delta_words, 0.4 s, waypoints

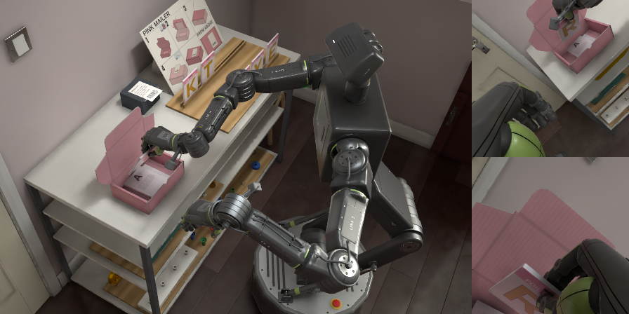R -246 1276 1151, -41 88 23, -77 -47 44, 2, tips 15 36 124, 21 53 126, 4 53 125, -13 52 122, -27 51 109. L -39 1161 776, 0 100 0, 75 0 -66, 39, tips 15 -20 124, 21 -74 125, 4 -74 126, -12 -75 122, -27 -77 109. Base. Camera 2221, 3 75 66, 100 -4 0

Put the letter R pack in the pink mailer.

R left 7 down 24 away 3 tipaway 2 ccw 2 tipleft 1 close 2t499511496i499492497m501497498r500499500l500500500 L down 1 near 1 open 1t500500500i500500499m500500500r500500500l500500500 B500500500
